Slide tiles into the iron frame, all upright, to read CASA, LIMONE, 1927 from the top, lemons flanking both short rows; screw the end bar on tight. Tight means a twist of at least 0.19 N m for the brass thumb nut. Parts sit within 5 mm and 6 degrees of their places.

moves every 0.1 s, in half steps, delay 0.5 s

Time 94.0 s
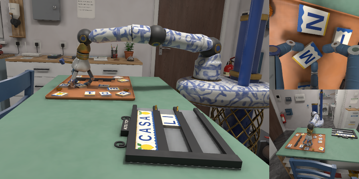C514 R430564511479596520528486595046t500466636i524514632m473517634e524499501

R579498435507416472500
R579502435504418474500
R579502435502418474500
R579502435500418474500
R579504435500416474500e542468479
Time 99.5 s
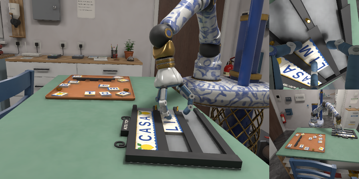C514 R533560407520596479546472416062t500462640i534520641m466520641e568461474

R443484563524556498500t500498501i501501500m498501500
R429500579530572499500t500492502i510506502m490505502e500506496
R418506589530580501500e496510492
R416504591530582505500t500495500e492514492
R418502589528582509500t500499499m497502500e488516492
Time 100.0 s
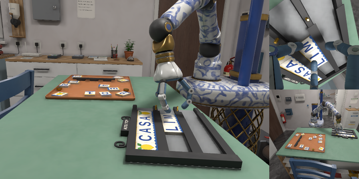C514 R532555409519596480541473413051t500466639i529517639m472517639e569459476

R418502589526582512500e486520492
R418500589524582514500e484524490
R418498589522582516500e480528490
R418496589520580520500t500499500e478528492
R418496591520580522500e474534492
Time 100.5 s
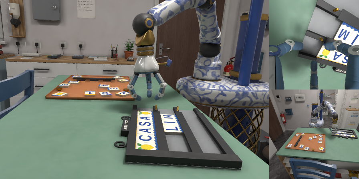C514 R512553430510599494477497403056t500464639i531518639m469517639e568459476

R418498589518582526500e472540491
R420504585513578528500
R437518569510562524500
R457528549508544518500
R478520526504522512500
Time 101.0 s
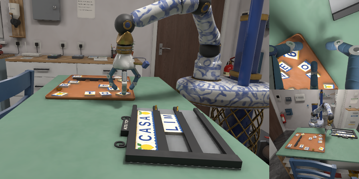C514 R489553455499599512414505449058t500464638i532519639m468519639e562466474

R492508508502506506500
hold
hold
R500514500
R500528500
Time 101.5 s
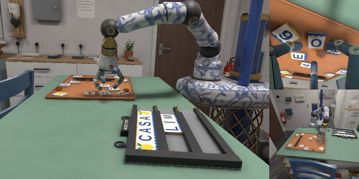C514 R470556476491596526401488510058t500463638i532519639m468519639e554477473

R498532500
R500526500t500502499i498499497m502499497
R500516500t500505494i496497494m504497494
R500510500
R498508500i496497497m504498497
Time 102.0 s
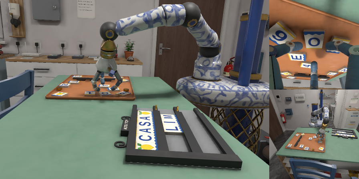C514 R469558477489596527402485513058t500463638i532519639m468519639e553478472

R500506502t500500503i499499500m501500500
Rt500501504i496497500m504498500
R500504502
R500500502t500502500i493495496m505497497
R504488500500496502500t500503497
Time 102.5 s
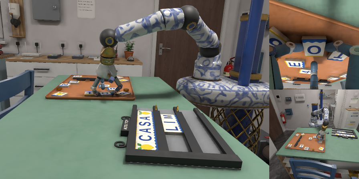C514 R469564477489596527402485513050t500467634i529517634m472516634e552481472

R518466486500488502500m503498498
R539450469498478500500t500505496
R563460449496464498500i497494498e568446483
R581478433496454496500
R589492428498452498500
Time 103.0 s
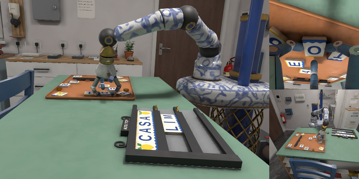C514 R469563477491596527402487513046t500467636i527517634m476514633e552481472

R591498428498450498500
R587498430498450498500
R587500428498450498500
R589500428500450500500
R589498428502450502500e566478503
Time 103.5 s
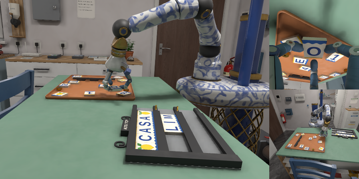C514 R481555466485597521402487487043t500467634i526517633m479512631e566468470

R589498428502452502500e564482503
R585500432502454504500e556484505
R569506443502460504500t500504499i498493498e542490505
R549510461500472502500e526498500
R524506478500486500500e514500500
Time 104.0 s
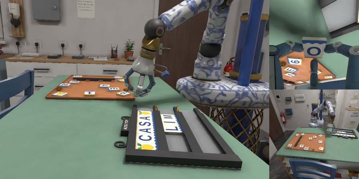C514 R506555446477597510419487443043t500467633i526517633m479512631e586457471

hold
R500500500
hold
R502502500
R502516500500498498500
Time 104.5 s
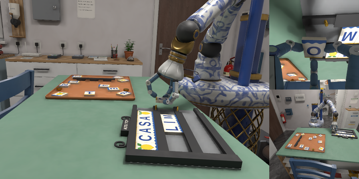C514 R526556429471596502448485416044t500467634i527516633m479512631e600454471

R502530498500498496500
R500532498
R500526500
R502516502
R500510502t500504499i497496499
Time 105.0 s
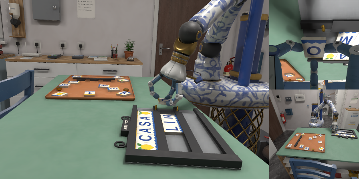C514 R527556428471596501449486415044t500467634i528516633m479512631e600454471

R500504500t500501500i499499500
R500498500498500500500t500499501i501500501
R500492500494500500500i502500502m499501500
R498488500490500498500t500498502i502500503m498501500
R498486500484500496500t500497503i502501503m497502500
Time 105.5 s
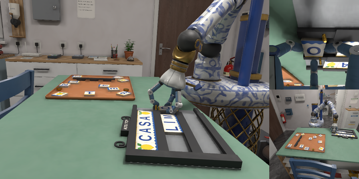C514 R528563428473596501450487415044t500467634i528516633m479512631e598457469

R498488504480500494500t500495506i505502507m492504506
R496490504478500494500t500498504i504502504m490506509
R496490500480500494500t500498503m491505509
R498492482486498496500t500500501
R501496460t500499501
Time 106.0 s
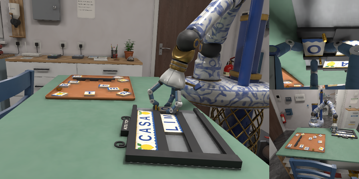C514 R527563428473596497449483415047t500465635i529517635m478513631e597455471

R499500434m499501501
R497500420t500502497
R497500430
R499500446t500502498e507532470
R501498468
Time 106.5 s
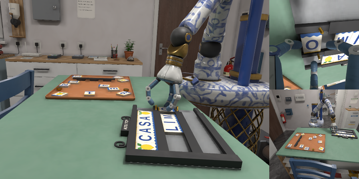C514 R527560426478596481449472419061t500461641i534519640m467519640e589448478

hold
hold
R498484500t500498503i502502503m498501503
R496468502500502500500t500494507i506504506m494503506
R480454518496508500500t500493507i505503506m495503505
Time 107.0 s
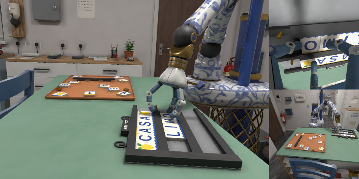C514 R527560409479596481449472419062t500461639i534519640m466520641e590458469

R459446533490514500500
R435462555486522500500
R415480570484528500500
R407492576482528500500
R409496576480528500500
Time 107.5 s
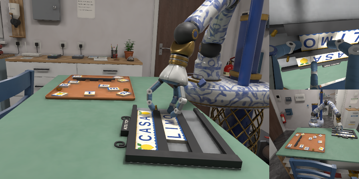C514 R527558407479596480449472419065t500460641i535520642m465520642e591457469

R409496576480530498500
R407496578478530498500e443494539
R407496576478528498500e441498541
R407498578478528496500e435502547
R409500576478528496500e435508547
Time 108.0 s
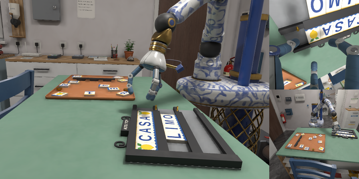C514 R510548420474593474435463434076t500454647i539523647m461523646e582449480

R407500576476528496500e435514547
R407500576476526496500e437520545
R405500578476526494500
R409502576476526494500
R407504576476526494500
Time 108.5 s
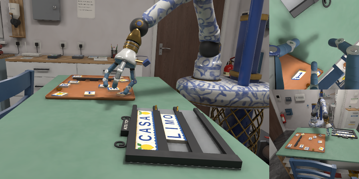C514 R484547441468588463419455463075t500454647i539523647m461523646e565448491

R407504576474524494500
R407504576474524494500
R407502576474524492500
R407500576474524492500
R405496576474524492500
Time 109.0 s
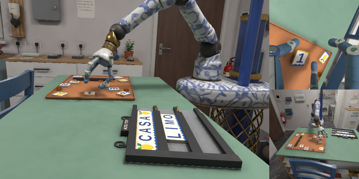C514 R455547464462580453410456498075t500454647i539523647m461523646e547454503

R409494574474522492500
R427506561478518494500
R447514541484512496500
R472510519490506498500
hold
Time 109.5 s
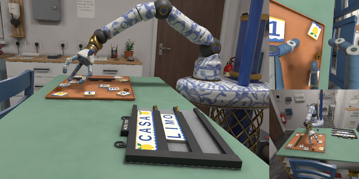C514 R429548485457571444410468528075t500454647i539523647m461523646e530470516

hold
R500500498
R498504500
R500514502
R502524504
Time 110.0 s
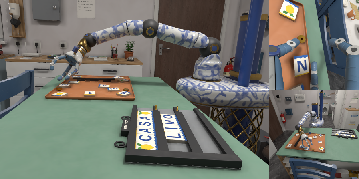C514 R412549499455565439412481544075t500454647i539523647m461523646e520491529

R502526504
R500522502
R502512500
R506506500
R510504498m497499501
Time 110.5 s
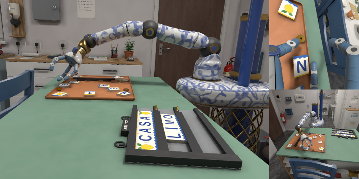C514 R412550499454564439413480545075t500454647i539523647m461523646e519492529

R518504498m495498501e508474486
R532504501
R544502501m494498501
R550502501m493497501
R552502501m492497501
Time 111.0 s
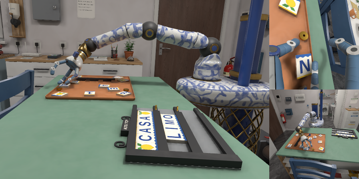C514 R412555500454564439413480545074t500454647i539523647m464524646e519493530

R550502499
R550502499m491497500
R550504501
R548504503m491496500
R550502503m490496500
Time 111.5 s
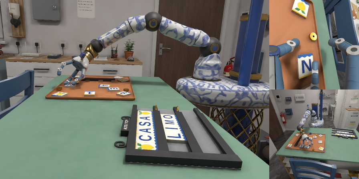C514 R421555500453564439413479545074t500454647i539523647m464524647e523480527

R548502501
R534504501m490497500
R518504500m490497500
R506496500m490497500
R500486500e504496490
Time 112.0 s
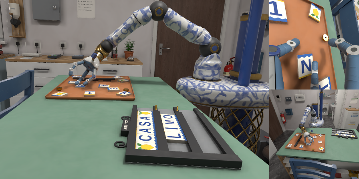C514 R434555500453564439413479545074t500454647i539523647m463524646e529468527

R500476500
R502470500m495499500
R502478500m504502501
Rm507503500
Rm508503500
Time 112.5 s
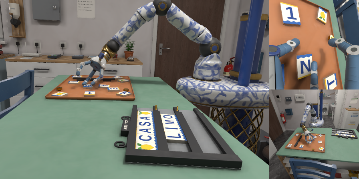C514 R442554501453564439413479545075t500454647i539523647m460522646e533462528

hold
R502500502502500498500t500503499i497499498
R502504506512502492500t500505496i496497495m505498497
R502508510526504482500t500505496i496498495
R502514518542508473500t500505494i496497494m505497495
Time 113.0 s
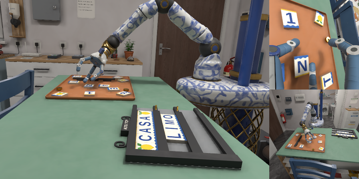C514 R442549501454564439413480545078t500454647i539523647m456521647e535460527

R502518524555510465500t500505495i497498496m504497494
R502518526563512463500t500508498i491495497m510494497
R500516526565512463500t500500499i499500498m501500498
R502512524567514465500t500503500i494497498m506497498
R502510524565514467500t500510497i487492494m513492494
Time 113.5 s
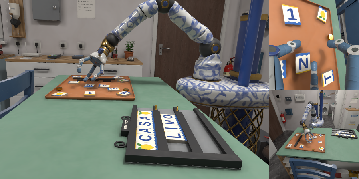C514 R443551502458573446412482544067t500458644i535520643m463521645e536459523

R502506520554510473500t500500499i501500500m499500500
R502506514540508481500t500496499i506503501m494503500
R502504508522504490500i510506503
R502504504m495503500
hold
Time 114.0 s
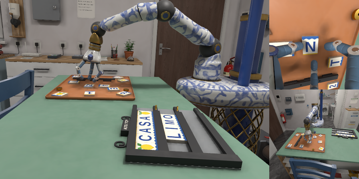C514 R444555509481598492411486544053t500464640i529517638m470517640e532473503

Rt500501499
hold
R500504496t500500501
R500508492t500499501
R500516494
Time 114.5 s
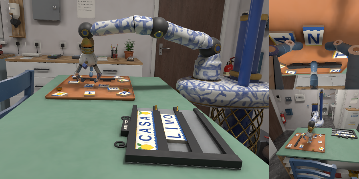C514 R445557514499596529412485545057t500463638i531518638m468518638e526490501

R500524498
R500526500
R502522500t500502498i498499497m502499497
R502516500t500505494i496498494m504498494
R500510502m504498495
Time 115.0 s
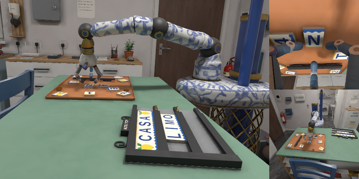C514 R445558513499596529412485545057t500463639i532518638m468518638e526491501

R498508502i496498497m504498497
R500504502t500499503i498498500m501500500
R500504502t500500504i496496500m503498500
R500504502t500501503i495496499m503498499
R500498502t500502500i494495496m505497497
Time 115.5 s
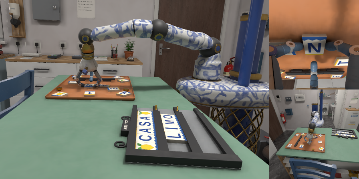C514 R445563513499596529412485545053t500465636i530517636m470517636e526493500

R502484498502498500500t500504497i494495496
R516464482500490500500t500505496i495495497e523466470
R535450461496480500500i497495498
R559458437496470498500
R577478421496462496500
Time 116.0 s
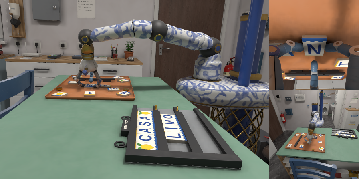C514 R445564513499596529412486546047t500467635i528517634m474515633e526493501

R584492413494456496500
R586498414494456496500
R584498415496456498500e581446461
R584498413498456498500
R584500413498456498500
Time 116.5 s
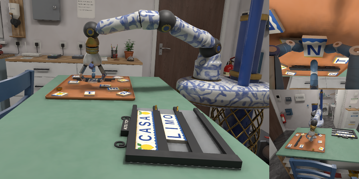C514 R452556506496596526406487533044t500467634i526517633m478513630e535481491

R584500413498458498500
R584498415498458500500t500504499i497493498
R584498413498456502500
R582498415500456502500
R582500415502458502500e560482489
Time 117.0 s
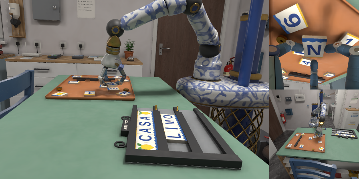C514 R475555482488597519401489492044t500467634i526517633m478513630e558463479

R582500415502458502500e560488489
R584498415502458502500e556490493
R584498415502456504500e554492495
R577500419502458504500e550496493
R565506433502466504500e538502491
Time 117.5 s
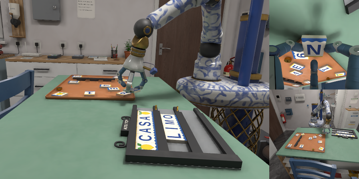C514 R496555460480597512411487456044t500467634i527516633m478513630e577453477

R545510455502478504500
R522508476500488502500
hold
R500500500
hold
